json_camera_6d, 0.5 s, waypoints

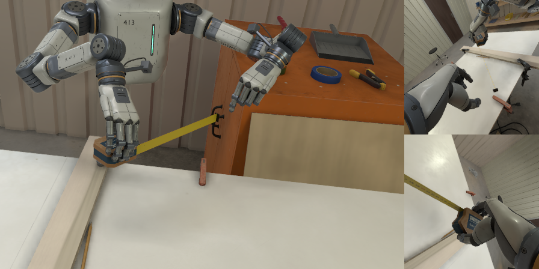R -192 29 939, -30 89 34, 62 45 -65, 61, tips 26 9 124, 21 83 125, 4 87 125, -13 89 122, -28 81 109. L 96 -80 1109, -38 77 52, 51 -29 81, 30, tips 15 -15 124, 15 -78 126, 7 -44 74, -10 -40 66, -22 -39 60. Camera 797, 12 -84 -53
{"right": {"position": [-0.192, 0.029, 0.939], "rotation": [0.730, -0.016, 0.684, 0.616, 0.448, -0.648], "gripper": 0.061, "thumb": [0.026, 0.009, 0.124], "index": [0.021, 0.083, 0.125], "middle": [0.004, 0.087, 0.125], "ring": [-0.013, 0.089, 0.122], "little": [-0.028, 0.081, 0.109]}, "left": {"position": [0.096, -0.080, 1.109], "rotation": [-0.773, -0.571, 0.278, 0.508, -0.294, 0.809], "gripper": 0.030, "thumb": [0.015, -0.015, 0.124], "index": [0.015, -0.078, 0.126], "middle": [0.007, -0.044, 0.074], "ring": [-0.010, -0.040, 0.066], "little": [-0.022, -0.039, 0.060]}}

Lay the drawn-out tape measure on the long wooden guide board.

{"right": {"position": [-0.231, 0.063, 0.949], "rotation": [0.508, -0.156, 0.847, 0.826, 0.365, -0.429], "gripper": 0.046, "thumb": [0.025, 0.040, 0.119], "index": [0.021, 0.066, 0.123], "middle": [0.005, 0.077, 0.123], "ring": [-0.012, 0.085, 0.122], "little": [-0.028, 0.081, 0.109]}, "left": {"position": [0.102, -0.150, 1.115], "rotation": [-0.772, -0.571, 0.279, 0.507, -0.290, 0.811], "gripper": 0.030, "thumb": [0.014, -0.016, 0.124], "index": [0.015, -0.078, 0.126], "middle": [0.007, -0.044, 0.074], "ring": [-0.010, -0.040, 0.066], "little": [-0.021, -0.039, 0.059]}}
